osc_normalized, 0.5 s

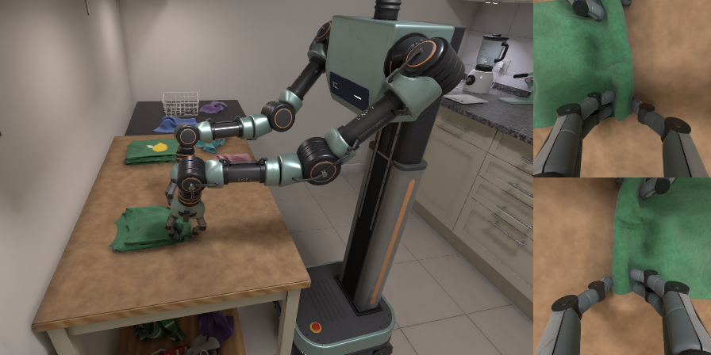R 621 -65 22, 13 25 -96, 97 17 18, 24, tips 0 -21 146, 12 18 147, -12 21 147. L 622 74 22, 13 -25 -96, -97 17 -17, 21, tips 0 19 146, 12 -17 147, -12 -21 148. Base. Camera 618 814 632, -26 -83 -50, -96 27 5

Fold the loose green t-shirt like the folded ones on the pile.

[-0.001, 0.001, -0.011, 0.000, 0.000, 0.000, 1.00, 0.000, 0.049, 0.000, 0.000, -0.041, 0.002, 0.000, 0.012, -0.003, -0.001, -0.002, -0.009, 0.000, 0.000, 0.000, 1.00, 0.000, -0.050, 0.000, 0.000, 0.050, -0.002, 0.000, -0.016, -0.004, 0.000, 0.000, 0.000]
